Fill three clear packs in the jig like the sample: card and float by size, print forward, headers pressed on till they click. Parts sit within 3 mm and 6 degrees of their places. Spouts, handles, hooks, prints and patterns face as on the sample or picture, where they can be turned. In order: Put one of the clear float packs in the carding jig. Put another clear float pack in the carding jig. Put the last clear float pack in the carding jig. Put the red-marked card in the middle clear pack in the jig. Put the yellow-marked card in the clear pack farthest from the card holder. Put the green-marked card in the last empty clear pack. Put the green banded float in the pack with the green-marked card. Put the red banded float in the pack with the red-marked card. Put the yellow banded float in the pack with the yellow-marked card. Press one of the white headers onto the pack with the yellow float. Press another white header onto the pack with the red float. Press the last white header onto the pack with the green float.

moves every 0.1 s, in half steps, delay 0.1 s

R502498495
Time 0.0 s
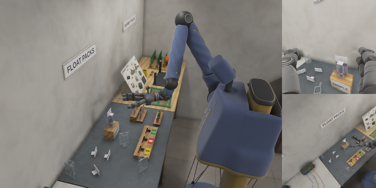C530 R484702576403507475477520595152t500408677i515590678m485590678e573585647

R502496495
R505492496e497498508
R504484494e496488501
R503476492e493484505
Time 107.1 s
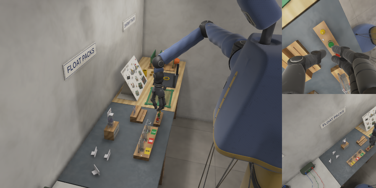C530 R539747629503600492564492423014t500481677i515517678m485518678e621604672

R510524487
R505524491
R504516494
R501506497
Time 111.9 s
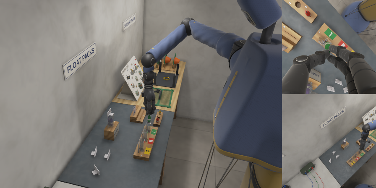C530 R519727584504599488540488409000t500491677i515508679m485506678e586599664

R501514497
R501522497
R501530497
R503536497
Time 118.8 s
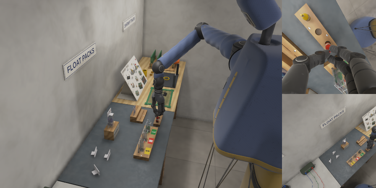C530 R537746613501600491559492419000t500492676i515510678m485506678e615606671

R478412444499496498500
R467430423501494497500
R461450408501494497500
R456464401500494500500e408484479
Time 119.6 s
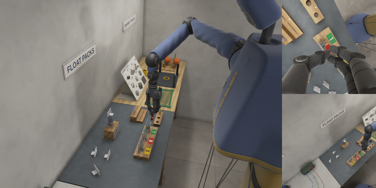C530 R524725583502600492564493424000t500492676i515510678m485506678e587597664

R459474402498494501500e407490455
R464496415499494498500e418502462
R473520433e432518465
R487532462498498501500e467522481
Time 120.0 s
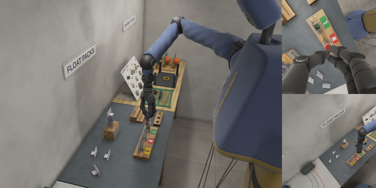C530 R516721563503600492567492427000t500492676i515510678m485506678e565595654

R499530486e494524496
R504514499
hold
R501496497
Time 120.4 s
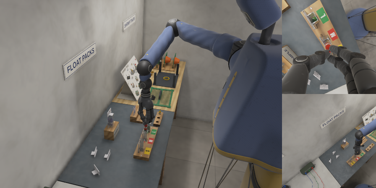C530 R514727558503600492568492427000t500492676i515510678m485506678e560599651

hold
hold
hold
R502498499
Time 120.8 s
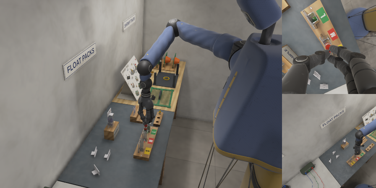C530 R514727558503600491568492427000t500492676i515510678m485506678e560599651

hold
R504498499
hold
hold
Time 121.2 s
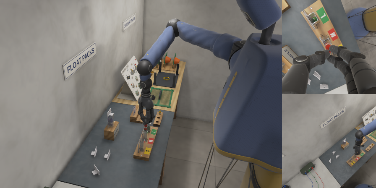C530 R514727559503600491568492427000t500492676i515510678m485506678e561599652

hold
R501498497502504499500
R502498499502508499500
R500500500499514498500
R500500500499522496500
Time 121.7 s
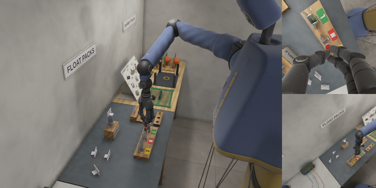C530 R514727559503600492566492425000t500492676i515510678m485506678e560599651

R501502502499528496500t500503499i500495498
R499502503499530496500
R498500501497530499500
R498498501497526499500
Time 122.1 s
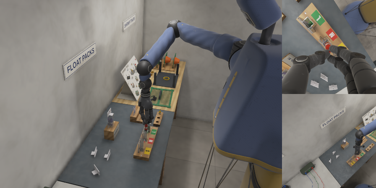C530 R514728560504599490551489414000t500491677i515509678m485506678e562601653

R500500500499518498500
R500500500499512498500e504502505
R501504497
R501508497
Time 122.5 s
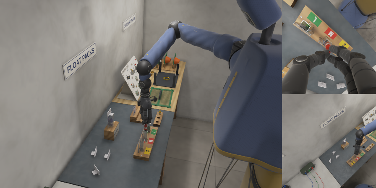C530 R513729560503599488538488408000t500491677i515509678m485506678e564602653

R503518497
R503526497
R501536497
R499538498
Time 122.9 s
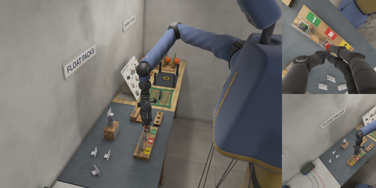C530 R513733560504599488537488408000t500491677i515509678m485506678e563604653

R501536497e497520497
R503528497e499516498
R503520497e503512501
R501512497t500502500i500497499
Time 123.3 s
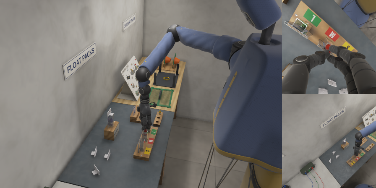C530 R513741560504599488537488408000t500491677i515509678m485506678e562609652

Rt500501500i500499500m500499500
R501498497t500499500i500501500m500501500
Rt500498500i500502500m500502500
Rt500496500i500503500m500504500
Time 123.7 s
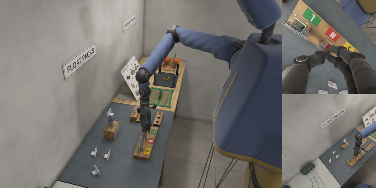C530 R513743560503599488537488408000t500491677i515510679m485506678e562610652

Rt500495500i500504500m500505500
Rt500492499i500508499m500510500
Ri500505499
hold
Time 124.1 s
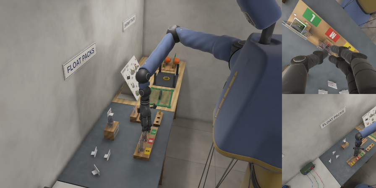C530 R513743560503599488537488408005t500486677i515514678m485511678e562610652

Rt500497500i500501500
Rt500497500
Rt500498501
Rt500498501
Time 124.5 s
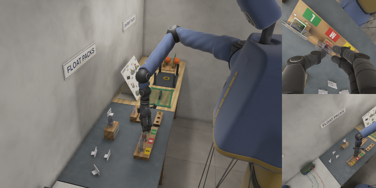C530 R513743560503599488537488408014t500481676i515517678m485517678e562610652

hold
hold
R502496495
R504494494
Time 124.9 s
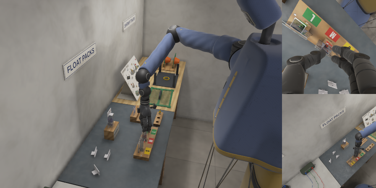C530 R513743560503599488537488408014t500480676i515517678m485517678e562610652

R504490494
R504484494t500501500
R502480495
R502480495
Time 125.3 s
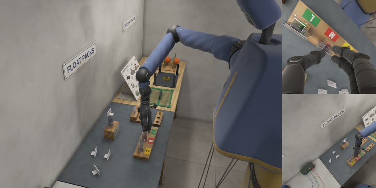C530 R514741560503599488537488408015t500480677i515517678m485517678e562609652

hold
R503494497
hold
hold
R502486499
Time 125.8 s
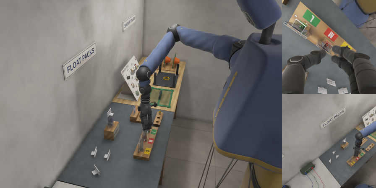C530 R514739559503599488537488408014t500481677i515517678m485517678e562608652

R504476505
R514476529501496502500
R526486559503494501500e561484534
R535498583503492501500e581488541
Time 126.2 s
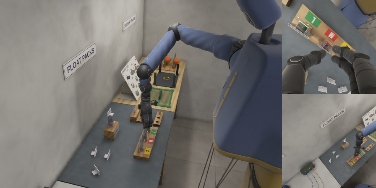C530 R515736562503599488538488408014t500481677i515517678m485517678e566606654

R540510594501490502500e592496541
R539514598501490502500
R541516598503490501500
R539512597503490501500
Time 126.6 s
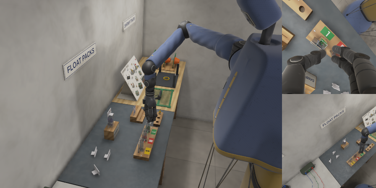C530 R522737581503599489544489411014t500481677i515517678m485517678e584604663

R539514597503490501500e590496526
R540514596503490501500
R541514598503490501500
R542514600503490501500
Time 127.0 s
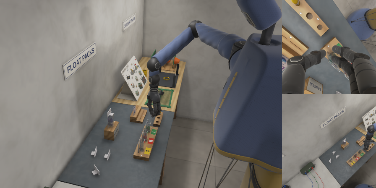C530 R530741602502599490551490414014t500481677i515517678m485517678e603604669

R541514598503490501500e582500512
R540514596503490501500e575498509
R539516597503490501500e567500506
R536518589503492501500e560504504
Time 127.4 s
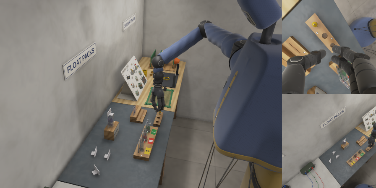C530 R539745626502600491558491419014t500481677i515517678m485517678e624605672

R532518575503492501500
R520520546
R509520518503498501500
R501512502
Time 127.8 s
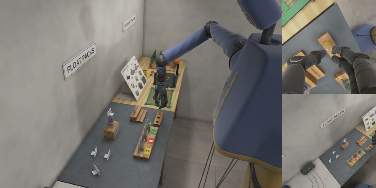C530 R544749640502600491562492422014t500481677i515517678m485517678e630605673

hold
hold
hold
hold
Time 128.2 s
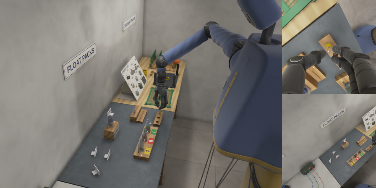C530 R544751641502600492562493422014t500481677i515517678m485517678e630606673

hold
R503508497
R503518497
R503522497e497520499
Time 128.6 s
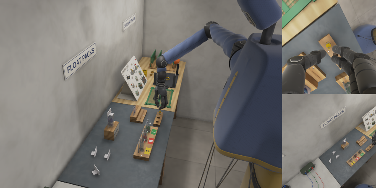C530 R544752641502600492562493422014t500481677i515517678m485517678e630606673

R501518497e497520499
R503512497e496510500
Re500504500
R501496497
